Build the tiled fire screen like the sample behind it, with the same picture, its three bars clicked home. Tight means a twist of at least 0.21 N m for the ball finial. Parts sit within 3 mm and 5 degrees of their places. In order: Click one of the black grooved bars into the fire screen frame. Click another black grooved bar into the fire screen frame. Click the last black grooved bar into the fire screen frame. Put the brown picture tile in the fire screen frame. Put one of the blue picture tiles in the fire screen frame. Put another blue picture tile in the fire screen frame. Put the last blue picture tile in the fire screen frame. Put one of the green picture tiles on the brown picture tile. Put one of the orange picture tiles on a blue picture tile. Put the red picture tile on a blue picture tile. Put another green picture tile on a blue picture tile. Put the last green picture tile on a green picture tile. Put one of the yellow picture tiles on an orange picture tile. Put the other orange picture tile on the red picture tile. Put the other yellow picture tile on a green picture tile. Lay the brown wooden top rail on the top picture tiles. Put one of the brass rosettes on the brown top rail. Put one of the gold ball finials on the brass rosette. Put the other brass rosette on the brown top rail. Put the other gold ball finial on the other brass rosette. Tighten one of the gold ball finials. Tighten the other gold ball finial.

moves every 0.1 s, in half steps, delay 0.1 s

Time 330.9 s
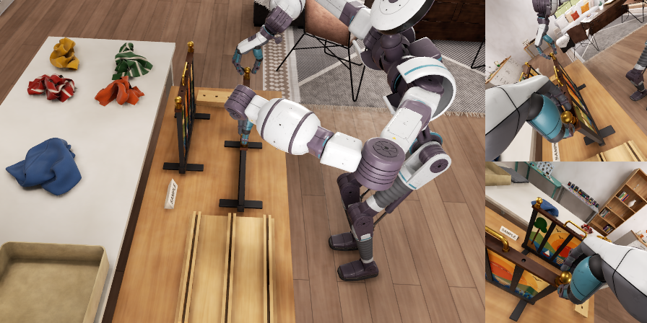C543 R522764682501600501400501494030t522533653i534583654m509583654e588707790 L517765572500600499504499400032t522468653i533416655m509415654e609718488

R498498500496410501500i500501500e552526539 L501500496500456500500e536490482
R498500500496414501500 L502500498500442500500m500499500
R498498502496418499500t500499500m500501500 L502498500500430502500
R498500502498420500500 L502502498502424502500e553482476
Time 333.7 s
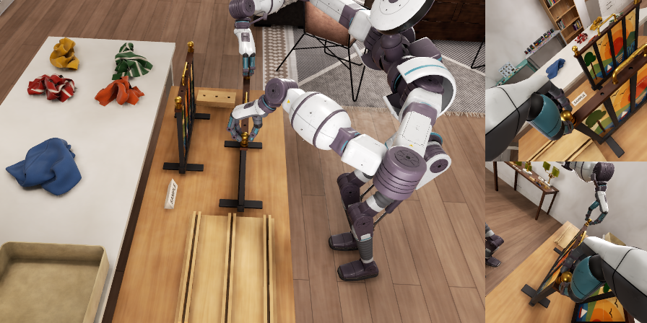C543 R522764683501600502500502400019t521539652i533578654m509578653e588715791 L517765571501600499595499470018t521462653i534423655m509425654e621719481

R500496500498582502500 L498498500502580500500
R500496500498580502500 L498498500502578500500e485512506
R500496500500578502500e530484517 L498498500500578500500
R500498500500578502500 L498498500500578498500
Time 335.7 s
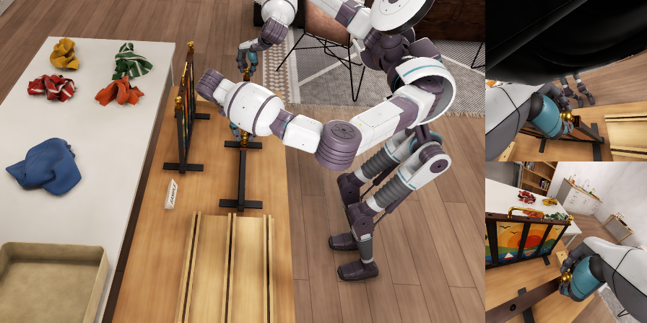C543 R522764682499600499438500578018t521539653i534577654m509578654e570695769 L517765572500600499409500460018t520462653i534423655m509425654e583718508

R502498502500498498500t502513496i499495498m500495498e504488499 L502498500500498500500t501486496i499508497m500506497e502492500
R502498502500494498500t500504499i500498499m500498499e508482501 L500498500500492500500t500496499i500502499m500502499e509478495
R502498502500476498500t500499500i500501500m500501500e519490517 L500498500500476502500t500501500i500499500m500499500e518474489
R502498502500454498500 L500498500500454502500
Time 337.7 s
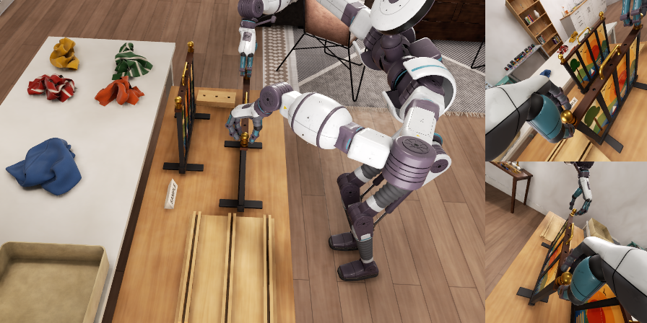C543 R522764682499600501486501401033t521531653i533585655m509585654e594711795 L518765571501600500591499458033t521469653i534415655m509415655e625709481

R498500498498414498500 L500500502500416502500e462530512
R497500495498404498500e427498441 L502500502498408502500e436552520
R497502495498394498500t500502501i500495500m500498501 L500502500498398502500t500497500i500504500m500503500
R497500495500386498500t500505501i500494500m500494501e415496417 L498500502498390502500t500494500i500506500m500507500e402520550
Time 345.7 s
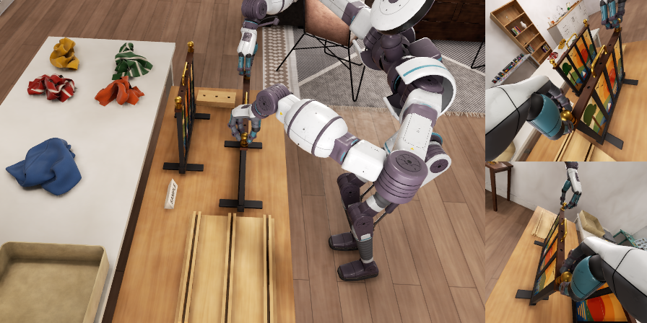C543 R522764682501600501459502409018t520539653i534577654m509576654e596710796 L517765571500600499575499434018t521462653i534423654m509424654e623721480

R502500498498578502500e517486507 L498498500500576498500
R502500498500576502500 L498498502500576498500e452510522
R502500498500578502500 L498498502500576498500
R502500498502582500500 L498498502500580500500
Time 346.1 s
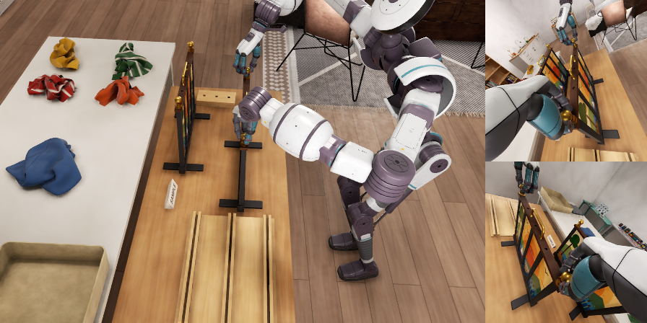C543 R522765682501600500418501442017t521539653i534577654m509576654e600707797 L517766571500600499532500405018t521461653i534422654m509424654e616724483

R502500498502584500500 L498498502498582500500e430508541
R502500498502590500500 L498498502498588498500
R502500498502596502500 L500498502498594498500e417492557
R500502498502604500500 L500498502498602498500e416486563
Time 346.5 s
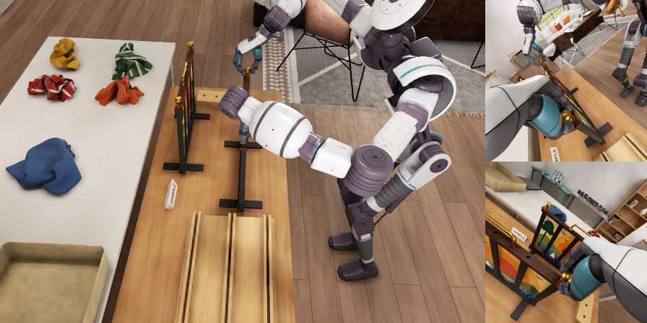C543 R522765682501600499400501498017t521539653i534577654m509576654e593702792 L517766571500600500475500403018t521461653i534422654m509424654e603726491

R500500498502612500500 L500498502496608499500
R500500498502608500500e414458398 L500498502496606499500e421482570
R500500498504588501500 L500498502496586497500e444462555
R502500498504560499500 L502498502496560499500e465452537
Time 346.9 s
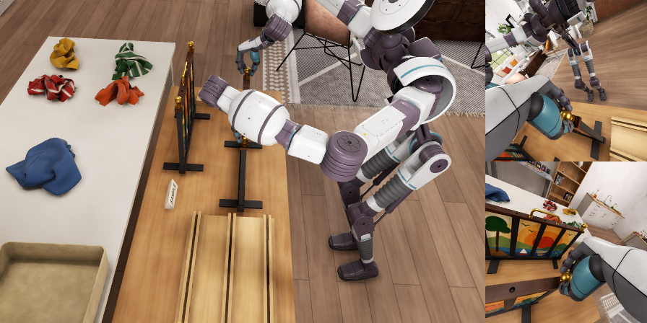C543 R522765682500600498424501565017t521539653i534577654m509576654e577694776 L517766572499600501418500443017t521461653i534422654m509424654e588725504

R502500498502530498500 L502498500496530499500
hold
hold
Rt504518494
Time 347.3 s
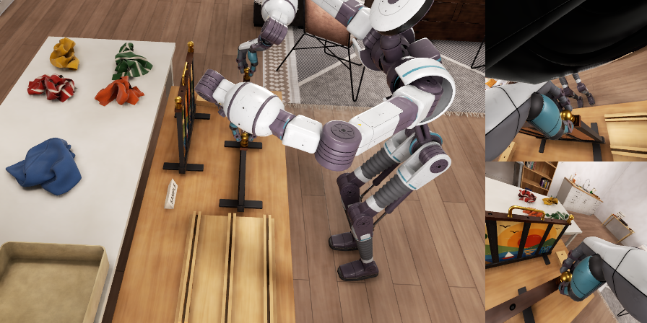C543 R522765682500600499438501578017t521539653i534577654m509576654e571692768 L517766572500600499409500460017t521461653i534422654m509424654e583719508

Rt503513496i498493498m500494497
Rt502508498i499496499m500496498 Lt501488497i498507498m500505498
R502500500500498500500t500502500i500499500m500499500 L500498500500498500500t500498500i500501500m500501500e502484500
R502500500500490500500t499500500i501500500m500500501 L500498500500488500500t500501500i500499500m500499500e509472495
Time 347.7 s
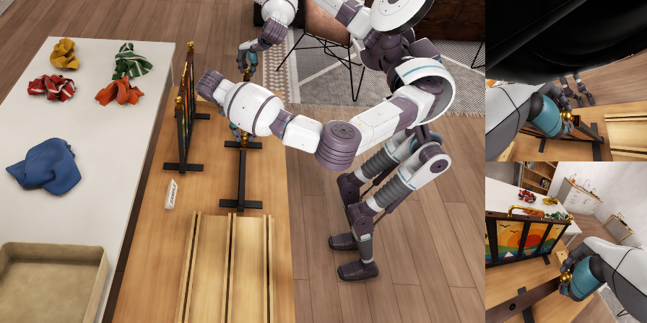C543 R522765682500600499438501578018t522538653i534578655m509577654e571692768 L517766572500600499409500459018t521462653i534422654m509424654e583719508

R502500500500470500500t499500500m500501500 L500498500500470500500e519476485
R500500500500444500500t499500500i500500499 L500500498500444500500t500500499i500500499m500500499
R500498500498414500500t500499500i499501500m500501500e562530577 L500498498500416502500t500501500i500499500m500499500
R500498502498396500500t500496500i499504500m500504500 L501498496500396502500t500504500i500496500m500496500
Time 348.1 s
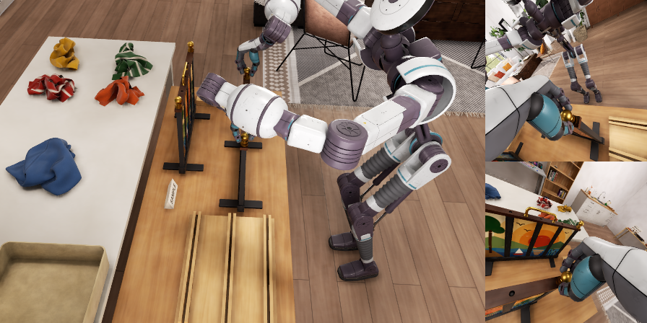C543 R522765682501600500419501559021t521537653i535579654m509578655e575693773 L517766572500600498423499437022t521463653i535420654m509422654e586715506

R501496504498390502500t500494499i499506500m500508499e590550594 L502496498502392502500t501506500i499493500m500492500
R501498504498394502500t500495500i500504500 L502498498504396501500
R500498502496402501500i500502500m500503500e576544568 L500498498504406503500i499498500m500497500
R498500502496410499500 L500500498504412503500i500501500
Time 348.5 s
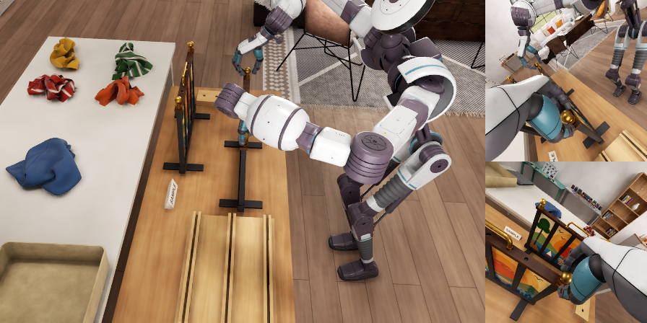C543 R523764682501600501401501489033t521532653i534584654m509585654e590701790 L517765571501600498484498401034t521469653i534414654m509415654e601716493

R498498502496416499500 L500500498504418503500e574488458
R498498502496420499500e531522523 L502500498504420503500
R498500502496422499500 L502498500502424502500
R498498502498424500500 L502496500502424502500
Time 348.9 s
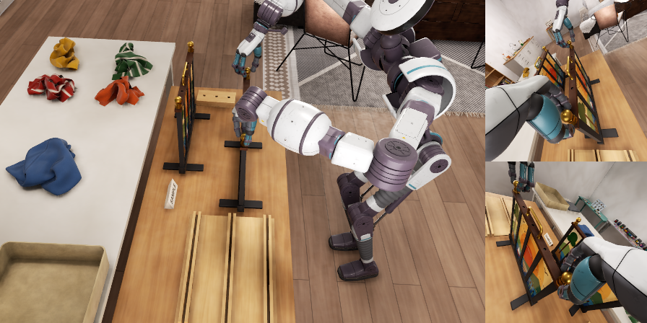C543 R522764682501600501423501437033t521531653i534584654m509585655e599707797 L517765571501600499539499408034t522469653i534415654m509415654e615714485

R498500502498424500500 L502500500502426502500
R496500499498424500500 L502500500502426502500e534476490
R496502499498424498500 L502500500500426502500
R498500498498422498500e456504472 L500498502500424502500
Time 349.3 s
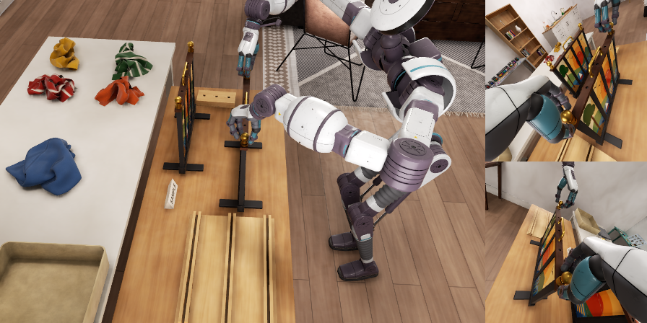C543 R522764682499600501465500406033t521531653i534584654m509585655e598710797 L517765571501600500579499439034t522469653i534415654m509415654e624711481

R498500500500422498500 L502500502500422502500e493492505
R498498498500420498500 L500498502500420502500e477518506
R498502498501412496500 L502504500498414500500e453544512
R497498495500402498500t500502500m500499500e422500436 L500498500498406502500e431554525
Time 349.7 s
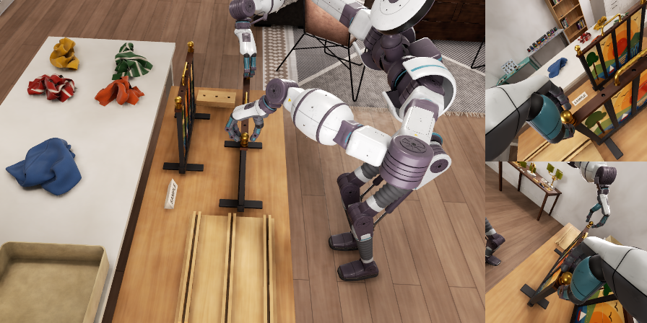C543 R522764683499600500519500402033t521531653i534584654m509585655e589712791 L518765571501600501599499488034t522469653i534415654m509415654e623709482

R496502497502392498500t500505500i500496500m500496500e416500423 L500502500498396500500t500497500i500504500m500504500e412540540
R498498498502386498500t500506500i500493500m500492500e415494415 L498500502498388502500t500493500i500507500m500507500
R500500498503400496500t500505500i500495500m500495500 L499500504498400502500t500490500i500510500m500510500
R500498498502422498500t500499500i500495500m500495500e448494438 L501498504496422501500t500498500i500505500m500505500
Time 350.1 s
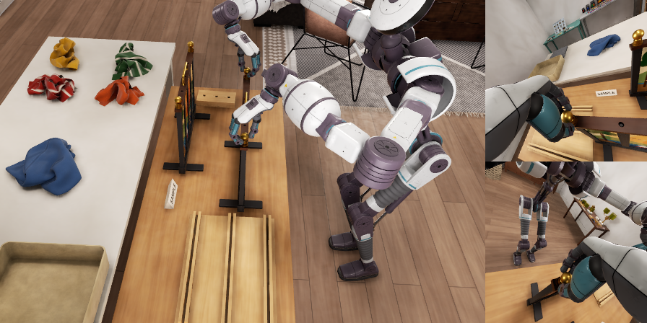C543 R521764682498600499580501440024t521535653i534579655m509579655e573712778 L518765571500600501583499556025t521466653i534420655m509420654e608716488

R502498498502456498500t500501500i500499500m500499500 L502496502496456499500m500501500
R502498498t501509497i499496498m500496498 Lt502491498i499503499m500502499
R502500500502514498500t502518495i499493497m500493496 L500498500498514500500t503483495i498507497m499506497
R502498500502538500500t502518495i499493498m499493497 L500498500498538500500t502484496
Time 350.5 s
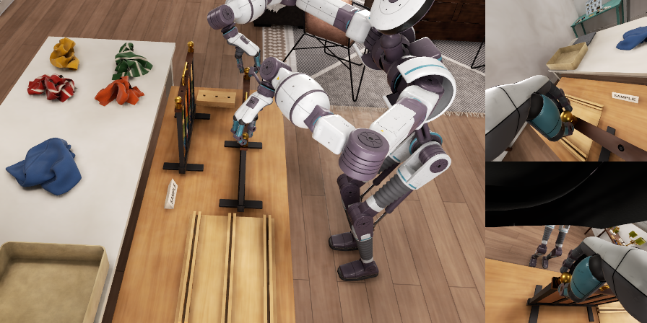C543 R521765682499600499593500463020t522536653i534577654m509577654e567711770 L518765571500600500565500576021t520464653i534423655m509423654e599715495

R502498500502570500500t501518495i499492498m499493497e540498549 L500498498500568500500t502484496i499508498m499506498
R502498500500596500500t502519495i498492498m499492497 L500498498500594500500t502482495i499509498m500506498e584514445
R504498501500610500500t502519494 L501498496502606500500t503480494i499510497m500507497e594510445
R504498501498608500500 L500498498502606500500t503479494m500508497e589488454
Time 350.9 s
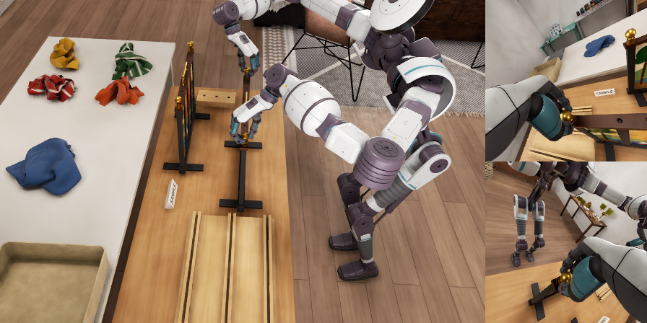C543 R521765682500600501562501422018t521538653i533577654m508576653e574711778 L518765571501600499594499535019t521463653i534423655m509425654e608717488

R502498500498602502500i499492497 L498498498502600500500
R502498500498592502500 L498498498504592503500t502480494e553488476
R502498500498586502500 L498498498504584503500i498511497
R502498500498582502500 L498498500504580501500
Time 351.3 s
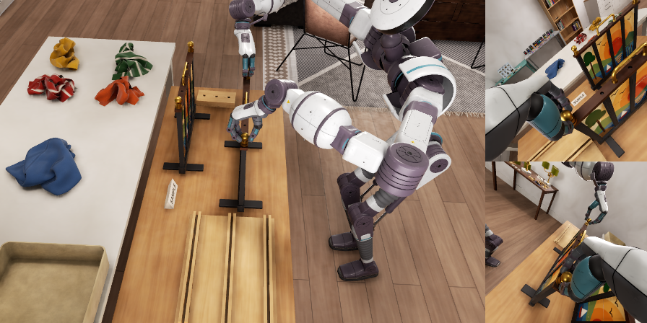C543 R521765682501600502500502400018t521539652i534577654m508576653e588711791 L517765571501600499595499469018t522463653i534423654m509425654e622715481

R502498498498580502500e550488531 L498498500502578500500
R502498498498578502500 L498498500502576500500e485510506
R502498498500578502500 L498498500502574500500
R502498498500576502500 L498498500500574498500
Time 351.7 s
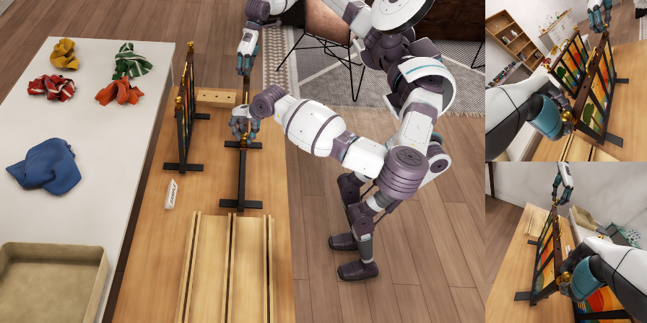C543 R522765682501600500448501415017t521539652i534577654m508576654e598709797 L517765571500600499567500425018t521462653i534423655m509425654e623718481

R502498498500576502500 L498498500500576498500
R502498498500578502500e487510494 L498498500500578498500e443512527
R502498498500584500500 L498500502500580498500
R502498498500588500500 L498500502498584498500
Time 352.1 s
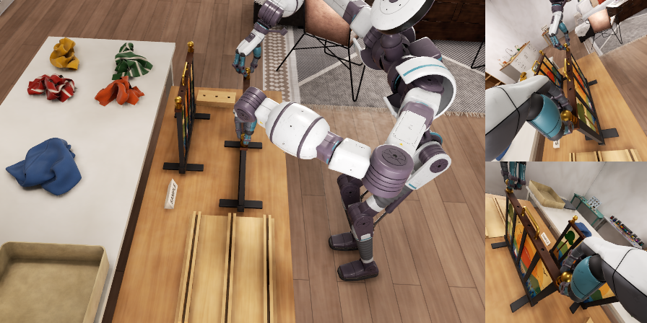C543 R522765682501600500412501453017t521539652i534577654m508576654e599707797 L517766571500600500520500402018t522462653i534423655m509425654e614720484

R501498496502592500500 L498500502498590500500e423506548
R501498496504598501500 L498500502498596500500t500481494
R503498496504604501500e414454419 L500500502498600498500e412496566
R501500496502612500500 L500500502496608497500
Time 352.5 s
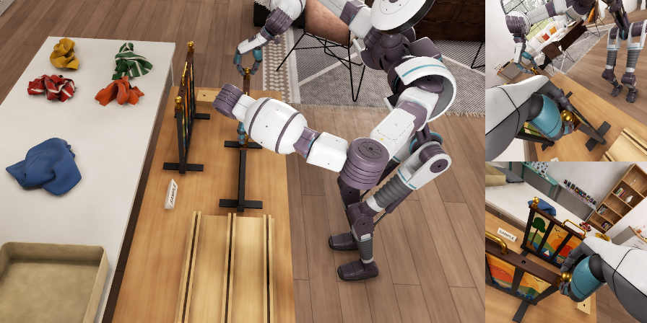C543 R522765682501600499401501516017t521540652i534578654m508576654e589704789 L517766571499600500459500409018t521462653i534423655m509425654e600722493

R500498498502608500500e413458402 L500500502496606499500e422492568
R500498498504588499500e436452412 L500500502496586499500e441478559
R502498498504560499500e461446433 L500498502496558499500e463464538
R502498500504530499500 L500498500496530499500
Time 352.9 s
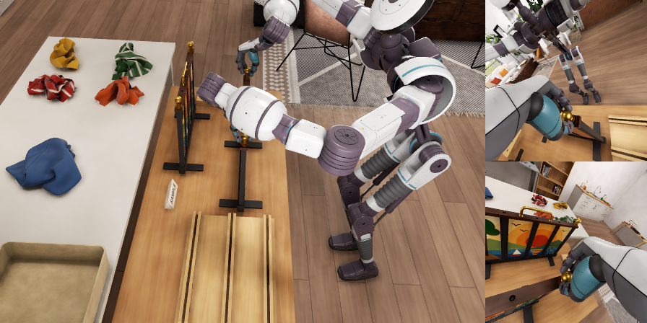C543 R522765682500600498432502573017t521540652i534577654m508576654e573696773 L517766572500600501412500452018t521462652i534423655m509425654e586721506

R502498500
Rt502516495i498490497
hold
R502498500500500500500t502514496i498491498m500493497 Lt500484496i498510497m500507498
Rt501506499i499496499m500497499 L500498500498498500500t500493499i499504499m500503499
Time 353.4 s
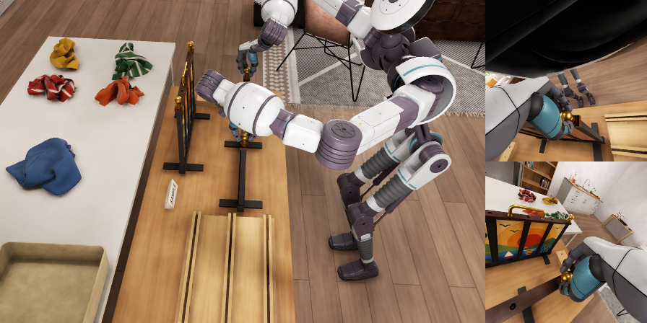C543 R522765682501600499438501578017t521540652i534578654m508576654e571692768 L517766572500600500408500460018t521462652i534423655m509425654e583718508

R502498500500496500500t500499500i500500499m500501500 L500498500498494500500t500501500i500499500m500500499
R502500500500480500500i500501500 L500500500498478500500m500499500
R502500500500458500500m500501500e528506537 L500500498500458502500e525498474
R502498502498428500500t500499500i500501500 L500498498500430502500t500501500i500500499m500499500
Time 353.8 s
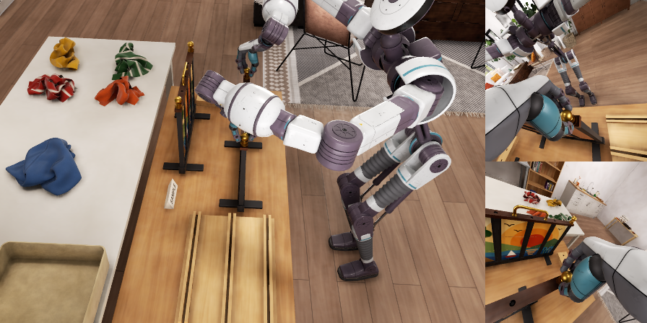C543 R522765682500600499431501573020t521538652i534579654m508578654e572692769 L517766572500600499413500451022t521464653i534421655m509423654e584718508

R502496502498402500500t500498500i500502500m500502500e576534590 L500498498500404502500t500502500i500498500m500498500e567500440
R501498504498392500500t500496500i500504500m500504500 L500498498502392500500t500506500i499493500m500493500
R500498502498392502500t500497500i500503500m500504500e588546590 L502496498502394500500e589496432
R500498502498398502500i500501500e583536575 L503498496502402500500t501503501i500497500
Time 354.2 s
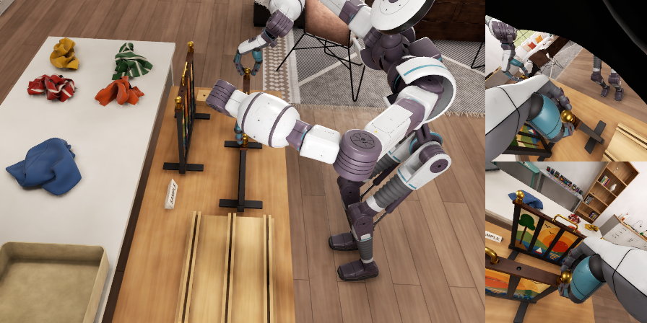C543 R522765682502600501401502516026t521535652i534582654m508581654e584698784 L517766572500600498459498409030t521467653i534416655m509418655e595718497

R498498502498406502500t500498500m500503500 L500498498504408503500
R498498502496412501500i500501500m501502500 L500502498504414503500
R498500502496418499500t500498501e537530531 L500500498502418502500i500501500e569490461
R498500502496420499500t500498501 L502500498502422502500
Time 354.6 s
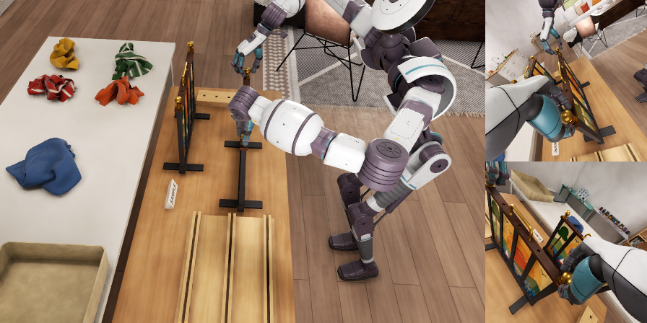C543 R523765682500600501411501454030t521533652i534583654m509584654e597705795 L517766571501600499520499402034t521469654i534415655m509415655e610717487

R496498501498422500500i500501501 L502498500502424502500
R498500502498424500500e496514499 L502500500502426502500e546480477
R496498499498424498500 L502498500502426502500
R498500500498424498500 L502500500500426502500
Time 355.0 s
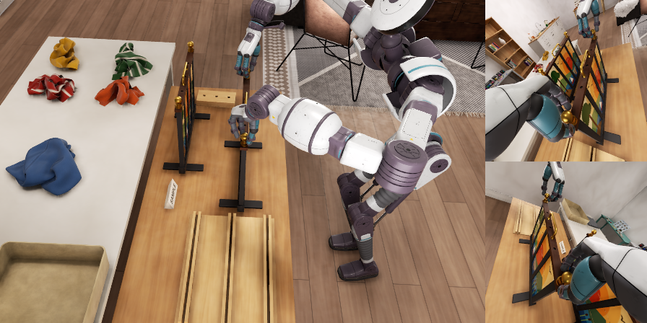C543 R522765682499600501447501415033t521531653i534585655m509584654e599708797 L517765571501600499566499425033t522469654i534415655m509415655e621713482

R498500500498422498500e461512477 L502500500500424502500
R498500500498422498500 L500500500500424502500
R496500499498422498500e445502462 L502500500500422502500e487514504
R498500498500416498500 L502500500498418502500e464538508
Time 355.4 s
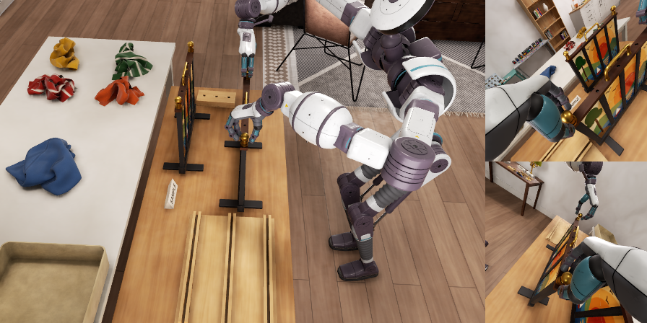C543 R522764682499600500498500400033t521531653i534585655m509584654e593710794 L517765571501600500595499468033t522469654i534415655m509415655e624710481

R496500497500406498500 L500502500498408502500
R497500495502398498500t500503500i500496500m500498500e419500429 L498500500498400502500t500496500i500504500m500503500e422554531
R496500497502390498500t500506500i500494500m500495500 L498498502498392502500t500493500i500506500m500506500
R498500498502390498500i500493500m500492501e419492415 L502502502498390500500i500507500
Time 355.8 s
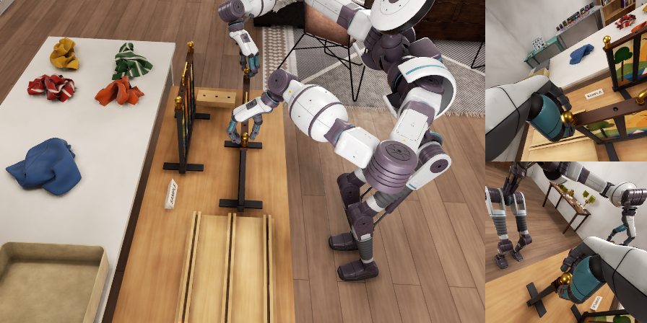C543 R521764682498600500559501419030t521533653i534583655m509583654e579711784 L518765571500600501596500529030t522467654i534417655m509417655e615716484

R501500496503410496500t500505500i500493499m500496500 L499498504498408500500t500499500i500507500m500505500
R500498498502438498500t500499500m500495500 L499498504496438499500m500505499e440476543
R502500498502470498500t500505499i499496499m500498499 L502500502496470499500t502490498i499503499m500502499
R502498500502498500500t501514496i498494498m500495497e497492493 L502496500496498499500t502481495i499505498m500504498e497476504
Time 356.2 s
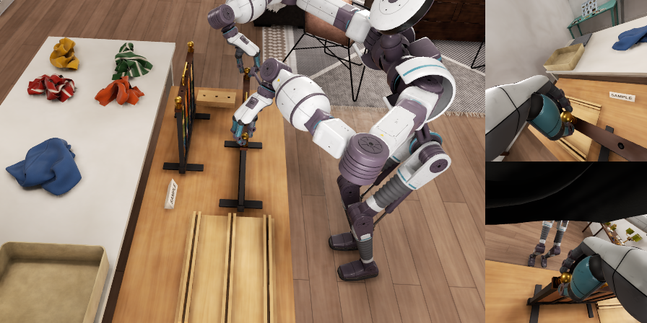C543 R521765682499600499593501462021t521535654i535577655m509577655e567711771 L517765571500600501566499575022t521466654i534424655m509423654e599718494

R502498500502526500500t502522493i498490497m499492496e514492514 L502498500498526500500t502479494i498507497m500506497e523486486
R502498500502552500500 L500496498500552500500t502482495
R502498500500584500500t503521494i498489497m499491497e553504560 L501498496500582500500t502481494i498508497m499507497
R504498501500604500500t503520494 L501496496500602500500t503479494i499509497e593518441
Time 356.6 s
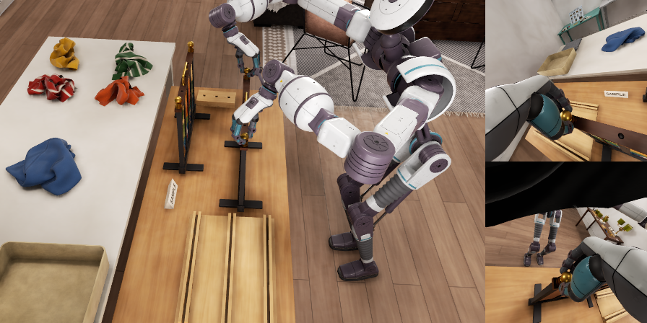C543 R521765682499600501582501442017t521538653i534576654m509576654e569710773 L518766572501600500581499559018t521462653i533424655m509424654e602715492

R504498501498608500500 L501496496500606502500t503478493i499509497m499507497e592506449
R502498500498604502500 L498496498502602502500t502479493m500507497e582482459
R502498500498596502500 L498496498504594501500i498510497
R502498500498588502500 L496496497504586501500e544502479
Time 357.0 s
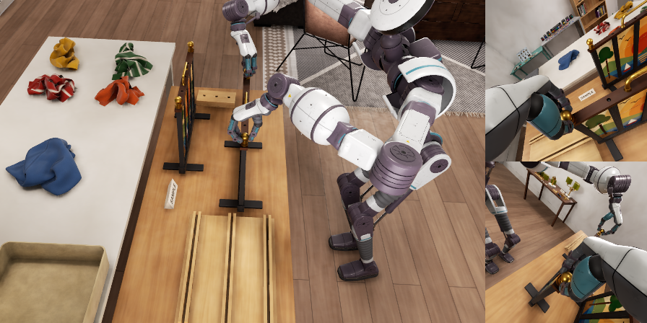C543 R521765682500600502523502403017t520538653i534576655m508575654e583710787 L518766571501600498600499492018t522461653i534423655m509424653e618716483

R502498500498584502500 L496496497504582501500
R502498500498580502500e555488536 L496496497502580500500
R502498500498578502500 L496496497502576500500
R502498500500576502500 L496496499502576500500t500480494
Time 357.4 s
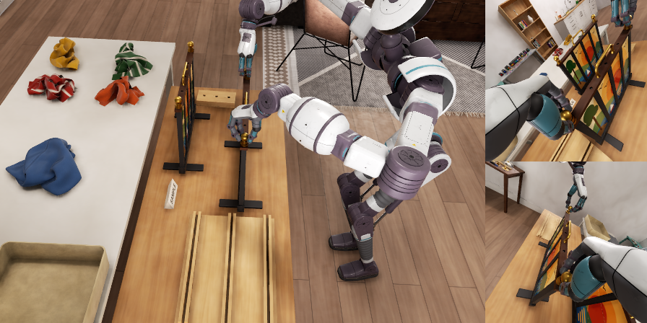C543 R522765682501600501467501406017t520538653i534576655m508576654e595709795 L518766571501600499580499441018t522461653i534423655m509424653e624717480

R504498501500576502500 L496496499502574500500
R502500498500576502500e513482504 L496496499500574500500e461508518
R502500498500576502500 L496496501500574500500
R502500498500578500500 L496496501500576500500
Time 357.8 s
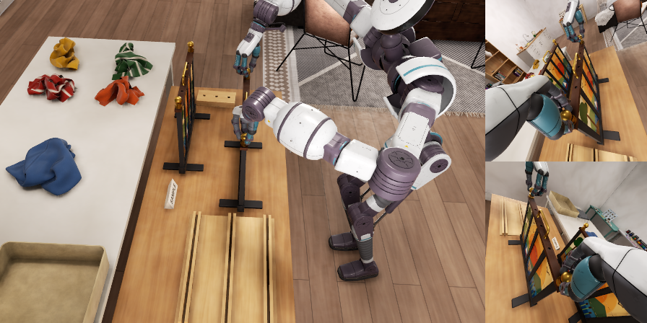C543 R522765682501600500424501434017t520539653i534576655m508576654e600707798 L517766571500600499542499409018t522461653i534423655m509424653e618721482

R502500498502582500500 L496498501500580498500
R502500498502584500500 L496496501498582498500e428504543
R502500498502590500500 L496498501498590500500
R502500498502598500500 L497498504498596500500e415496559
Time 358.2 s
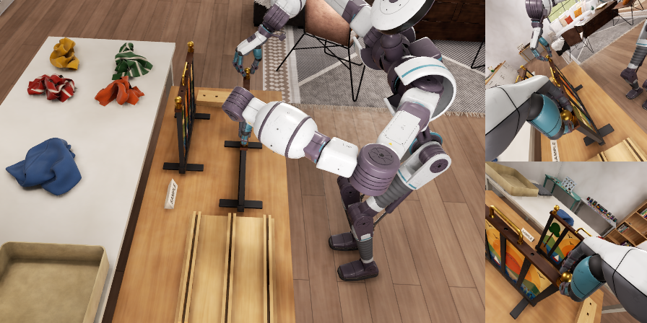C543 R522765682501600499401501485017t520539653i534576655m508576654e595702794 L517766571500600499489499401018t522461653i534423655m509423654e607723489

R502502498502606500500 L497498504498604498500e409488568
R503500496502614500500e410448398 L497498504498610498500e412482574
R502500498504604499500 L497498504498604500500
R502500498504584499500 L499498504498582500500e446472554
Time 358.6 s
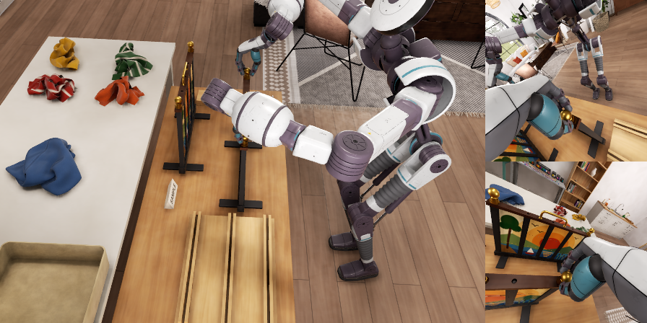C543 R522765682500600497416502555017t520539653i534576655m508576654e581694779 L517766571500600500426500433017t521461653i534423655m509423654e591722501

R502500498504554499500 L500498502496554499500e470462535
Lt500482494i498512496
L502496502498508500500
hold
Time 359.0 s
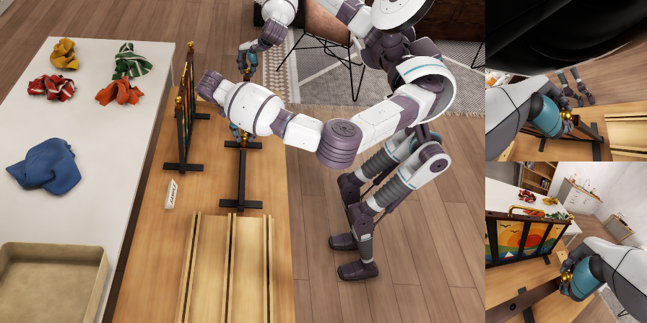C543 R522765682500600499438501578016t521539653i534576655m508576654e571690768 L517766572500600499409499459017t521460653i534423655m509423654e584717508

L500496502
Rt503514496i499491497m500494497 Lt500486496i499508498m500506498
Rt501505499i500497499m500498499 L500496502500498500500t500495499i499503499m500502499
R502500500500494500500t500499500i499500500m500501500 L500498500500494500500t500501500i499500500m500499500
R502500500500476500500i499501500 L500498500500476500500i500499500
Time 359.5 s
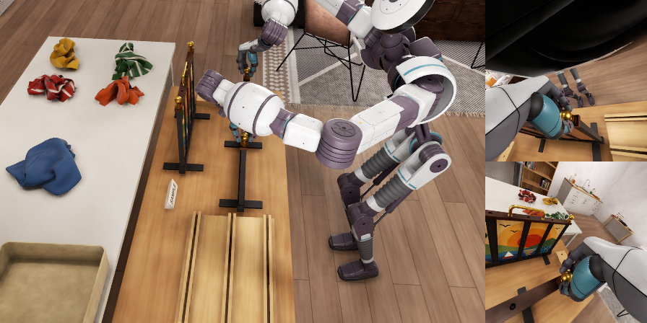C543 R522765682500600500438501578017t521539653i534577655m508576654e571690768 L517766572500600499409500459018t521461653i534422655m509423654e583717508

R502500502498454500500t500499500 L500498500500454502500t500501500
R502500502498424500500t500499500i500500499m500501500e557524572 L500498500500424502500i500499500m500499500e549500451
R502498502498400500500t500497500i500502500m500503500 L502498498500400500500t500503500i499498500m500498500
R502496502500390500500t500493500i500508500m500508500e589548598 L503498496502392500500t500506500i499495499m500494500e586500433
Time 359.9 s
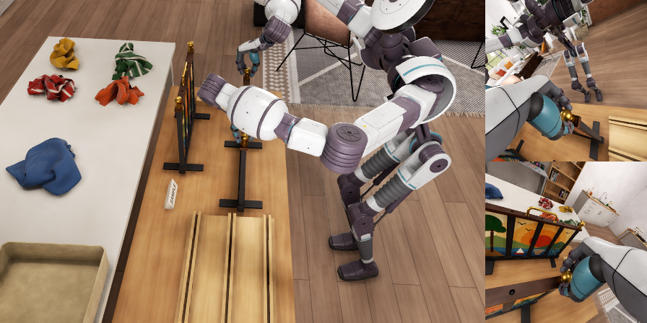C543 R522766682501600499417501556020t521537653i534579655m508578654e577692775 L516766572500600498425498434022t521463653i535420655m509421654e588718504

R502496502498392502500t500494500i500506500m500506500 L503496496504396503500i499495499m500495500
R500498502496400501500t500497500e579548574 L500498498504404503500i500497500e587494440
R497500504496408499500m501501500 L500502498504410501500t501501500
R495498503496414499500t501500500 L500500498502416502500
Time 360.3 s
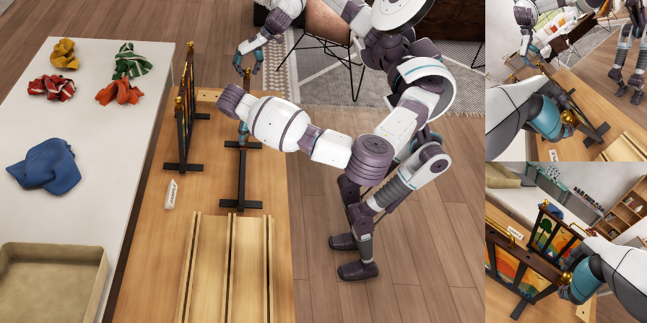C543 R523765682501600501401501486033t521531653i534585655m508584654e593702792 L517766571501600498486498401033t521468653i533415654m509416654e604717491

R498500502496418499500e534528528 L500502498502420502500e567488461
R498500502496422499500 L502500498502422502500
R498498502498424500500 L502498498502424502500
R498500502498424500500 L502500498502426502500e548480482
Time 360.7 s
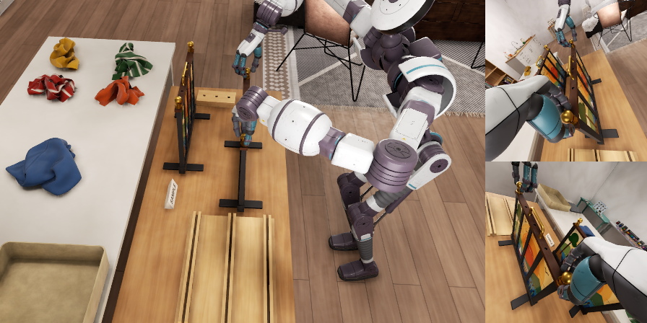C543 R522765682501600501424501435033t521531653i534585655m509585654e600707797 L517765571501600499542498409033t521468653i534415655m509415654e617715484

R496500499498424500500 L502502500502426502500
R496500499498424498500 L502500500500426502500
R498500498498422498500e460506475 L502502502500424502500
R498498498498420498500 L500500500500424502500e497492504
